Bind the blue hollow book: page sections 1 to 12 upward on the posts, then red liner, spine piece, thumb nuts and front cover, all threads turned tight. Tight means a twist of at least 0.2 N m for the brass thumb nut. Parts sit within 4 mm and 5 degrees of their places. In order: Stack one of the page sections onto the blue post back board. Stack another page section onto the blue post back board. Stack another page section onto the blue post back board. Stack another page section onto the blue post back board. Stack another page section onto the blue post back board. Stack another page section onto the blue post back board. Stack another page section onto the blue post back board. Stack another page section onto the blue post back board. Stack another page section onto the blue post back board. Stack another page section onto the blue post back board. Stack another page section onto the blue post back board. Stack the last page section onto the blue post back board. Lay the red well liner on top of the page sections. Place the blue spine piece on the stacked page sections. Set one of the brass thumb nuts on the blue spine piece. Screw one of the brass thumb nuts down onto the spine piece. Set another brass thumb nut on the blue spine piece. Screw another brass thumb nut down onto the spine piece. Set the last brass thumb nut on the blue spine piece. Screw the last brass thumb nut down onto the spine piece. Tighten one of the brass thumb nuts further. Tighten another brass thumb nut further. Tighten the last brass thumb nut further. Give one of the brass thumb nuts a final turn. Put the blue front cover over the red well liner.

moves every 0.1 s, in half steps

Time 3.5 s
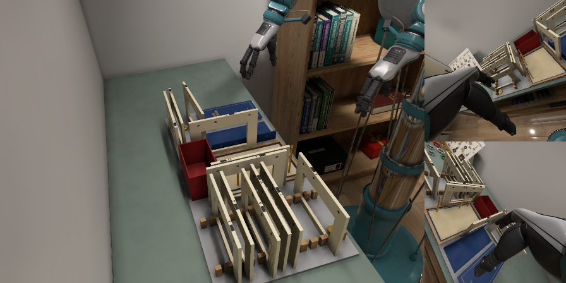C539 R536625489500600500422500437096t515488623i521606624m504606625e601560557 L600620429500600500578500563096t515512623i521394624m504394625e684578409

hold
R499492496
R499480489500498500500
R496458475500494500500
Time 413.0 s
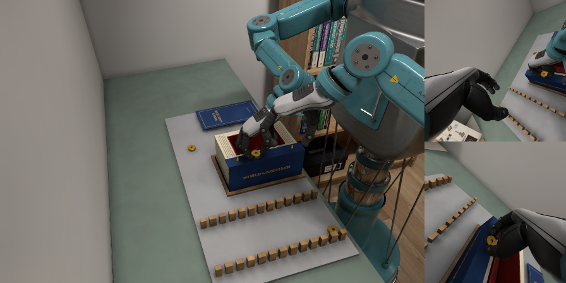C539 R528656426500600500404500472024t514526624i524565625m506565625e539604504 L539611384500600500599500484046t515484624i524423625m507423625e617593341

R499500502501402498500t501493500i500506501m500507501
R499500502500404500500e482484572
R500500500500408500500t501498500i500503500
R500500500501416498500m500501500
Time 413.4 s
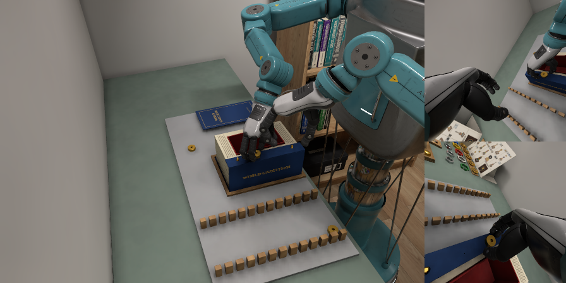C539 R528656426499600501444500417035t515521624i524571625m506571626e535600518 L539611384500600500599500484046t515484624i524423625m507423625e617593341

R499502502499424498500i500501500
R498500501499430498500
R498498499499436498500
R499498498500438500500
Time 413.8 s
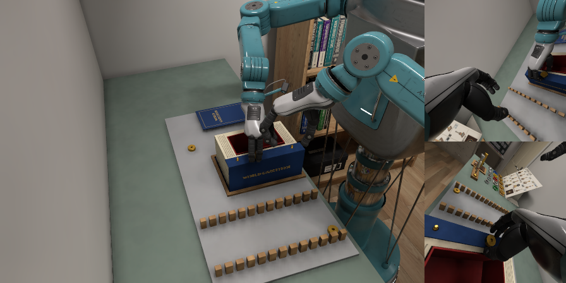C539 R528656426500600500485500401035t515521624i524572625m506572625e535598522 L539611384500600500599500484046t515484624i524423625m507423625e617593341

R500500500500438500500
R500502500500434500500
R500502500500430500500
R500502500500426500500
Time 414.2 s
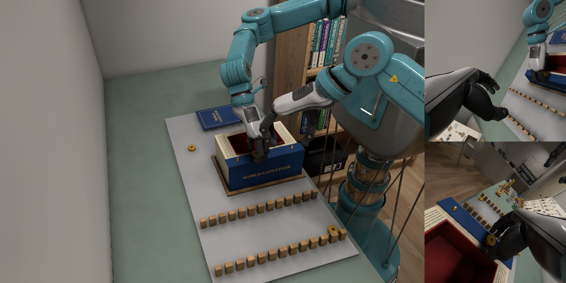C539 R527656426500600500539500408035t515521624i524572625m506572625e536602516 L539611384500600500599500484046t515484624i524423625m507423625e617593341

R500500500500426500500
R500500500500436500500
R502500501500450500500t500503500i500498500m500497500
R500500500500470500500t500508500i500492500m500491500
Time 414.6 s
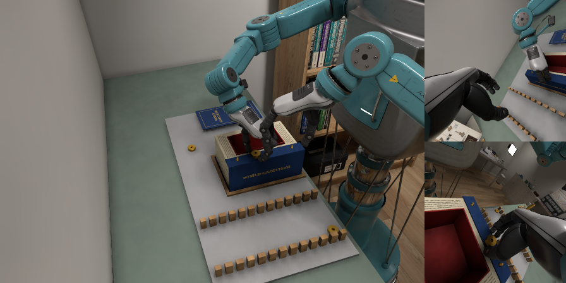C539 R528656426501600500573499432033t515523624i524571625m506570625e539604504 L539611384500600500599500484046t515484624i524423625m507423625e617593341

R500500500499488502500t500512500i500488500m500488500
R498500499501498502500t500511500i500489500m500492500
Rt501504499i499498499m500498499
R498502499502504501500t501511496i498497498m500495497
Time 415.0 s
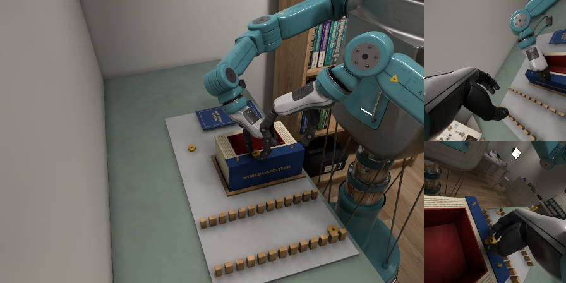C539 R528656426500600500575500434019t515529625i524564626m506563626e540603501 L539611384500600500599500484046t515484624i524423625m507423625e617593341

R500502500500508500500t502513495i498495497m500494496e494494513
R500500500500526500500t501512496
R498498499500548500500t501514496i499493498m499493497
R500498500500566500500m499493498
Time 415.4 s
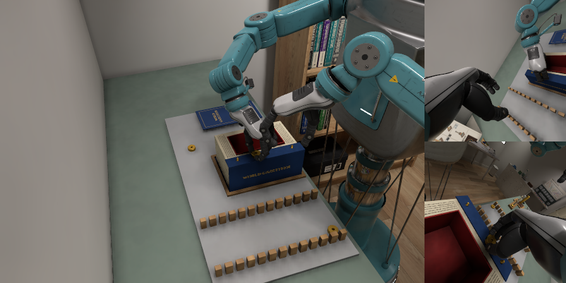C539 R528656426500600501556501417017t515531624i524564625m506562624e538603508 L539611384500600500599500484046t515484624i524423625m507423625e617593341

R499498502500578500500t501514496i499492498
R498500499498580499500t502516495i499491497m500492497
R498500499498576499500t502518494i498490497e490466541
R500498500498572499500t502519494i498490497m500491497
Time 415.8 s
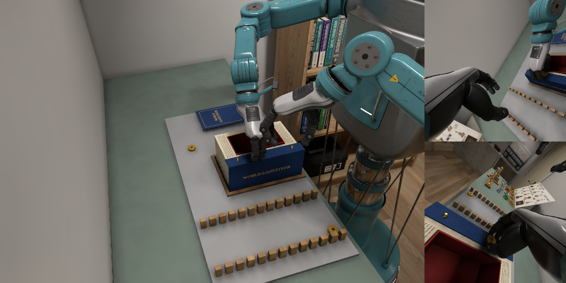C539 R528656426500600501503501400016t515531624i524563625m506562625e535599520 L539611384500600500599500484046t515484624i524423625m507423625e617593341

R500498500500570500500
R500500500500572500500
R500500500500578500500
R498500499498586499500
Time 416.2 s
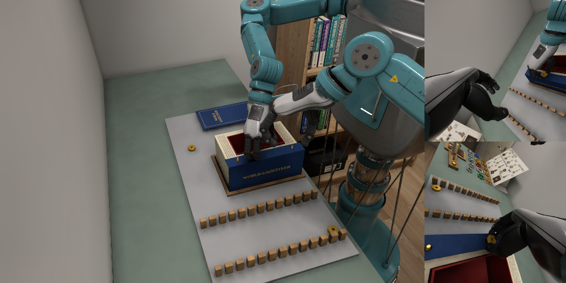C539 R528656427500600501451501413016t515531624i524563625m506562625e534595520 L539611384500600500599500484046t515484624i524423625m507423625e617593341

R499500498498594499500
R499500498500602500500
R498498499500606500500e518512420
R498498499500610500500
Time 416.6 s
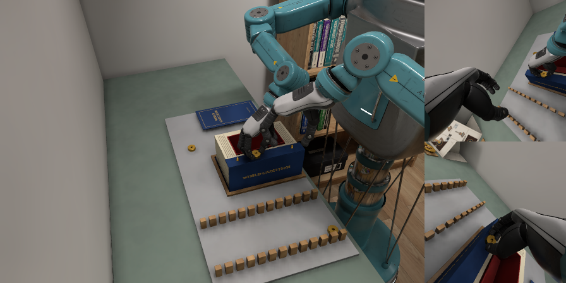C539 R528656426500600500405500469016t515531624i524563625m506561625e537599509 L539611384500600500599500484046t515484624i524423625m507423625e617593341

R498498499500606500500
R498498499500588500500
R498500499502566501500
R498500499502538501500e519500466
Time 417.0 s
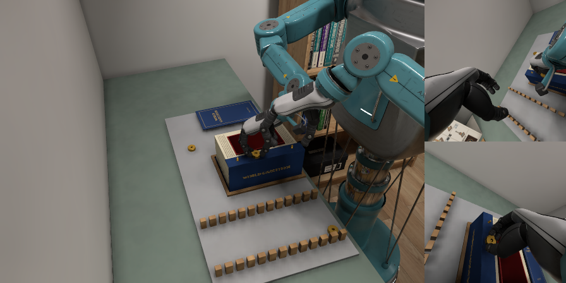C539 R528656426500600500404500527016t514530624i524563625m506561625e543603493 L539611384500600500599500484046t515484624i524423625m507423625e617593341

hold
hold
hold
Rt501510497i499495499m500496498
R498500499501494498500t499500500i500499500m500499500
